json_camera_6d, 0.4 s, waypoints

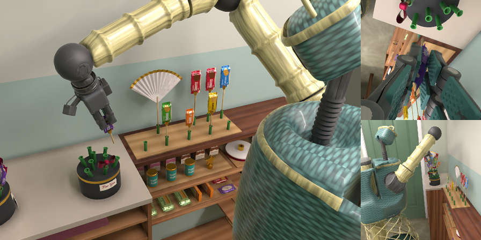R -213 -3 968, 13 56 82, -56 -64 53, 11. Camera 815, 4 -84 -54
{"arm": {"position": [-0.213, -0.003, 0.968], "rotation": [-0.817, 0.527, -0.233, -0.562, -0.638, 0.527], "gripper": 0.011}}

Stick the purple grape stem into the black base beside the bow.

{"arm": {"position": [-0.299, 0.057, 0.908], "rotation": [-0.787, 0.589, -0.184, -0.586, -0.621, 0.521], "gripper": 0.008}}
